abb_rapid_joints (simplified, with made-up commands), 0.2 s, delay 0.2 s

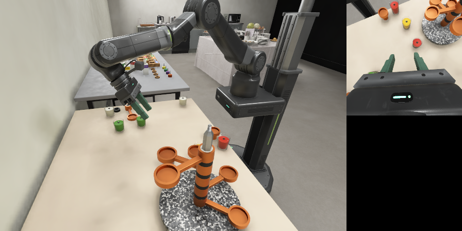R joints -25 66 31 22 108 41, 621 284 189, -53 13 -84, 23 97 1, 53. Torso joints 458. Camera 628 842 502, -16 -84 -51, -98 18 0
MoveAbsJ [-25.2,66.3,31.0,21.5,108.3,40.7], v10, fine, tool0;
g_MoveTo 53.1;
Set_torso [457.7];

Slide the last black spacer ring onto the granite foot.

MoveAbsJ [-20.4,69.4,29.4,10.4,108.6,21.2], v300, fine, tool0;
